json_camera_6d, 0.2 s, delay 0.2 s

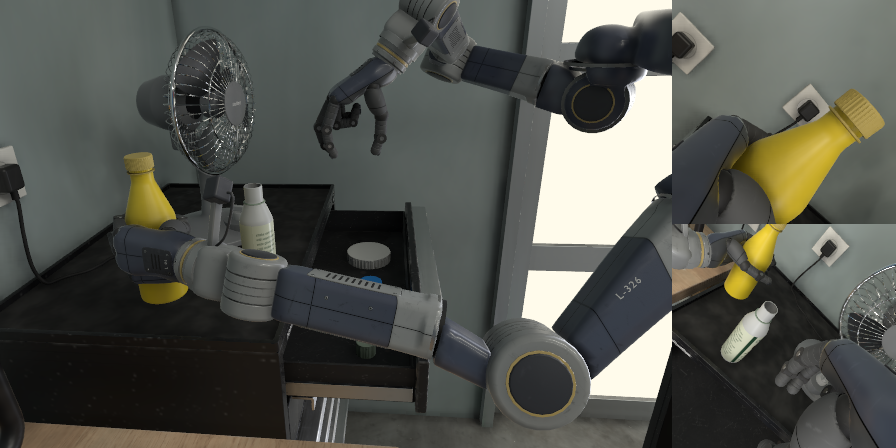R 29 -121 750, 2 92 38, -100 5 -5, 52, tips 14 13 124, 24 80 125, 7 81 125, -10 40 66, -21 39 60. L -265 -7 665, -33 -35 88, 94 -10 31, 31, tips 8 -8 123, 21 -54 119, 4 -53 115, -12 -50 117, -29 -71 111. Camera 1351, -3 -92 -38
{"right": {"position": [0.029, -0.121, 0.750], "rotation": [0.062, 0.381, -0.922, -0.998, 0.046, -0.048], "gripper": 0.052, "thumb": [0.014, 0.013, 0.124], "index": [0.024, 0.080, 0.125], "middle": [0.007, 0.081, 0.125], "ring": [-0.010, 0.040, 0.066], "little": [-0.021, 0.039, 0.060]}, "left": {"position": [-0.265, -0.007, 0.665], "rotation": [0.017, -0.932, -0.361, 0.945, -0.103, 0.311], "gripper": 0.031, "thumb": [0.008, -0.008, 0.123], "index": [0.021, -0.054, 0.119], "middle": [0.004, -0.053, 0.115], "ring": [-0.012, -0.050, 0.117], "little": [-0.029, -0.071, 0.111]}}

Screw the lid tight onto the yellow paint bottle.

{"right": {"position": [0.029, -0.122, 0.754], "rotation": [0.070, 0.379, -0.923, -0.997, 0.054, -0.054], "gripper": 0.053, "thumb": [0.014, 0.013, 0.124], "index": [0.023, 0.081, 0.125], "middle": [0.007, 0.081, 0.125], "ring": [-0.010, 0.040, 0.066], "little": [-0.021, 0.039, 0.059]}, "left": {"position": [-0.319, -0.009, 0.713], "rotation": [0.003, -0.935, -0.355, 0.916, -0.140, 0.376], "gripper": 0.016, "thumb": [0.009, -0.022, 0.124], "index": [0.020, -0.046, 0.116], "middle": [0.005, -0.047, 0.110], "ring": [-0.011, -0.047, 0.115], "little": [-0.029, -0.070, 0.112]}}
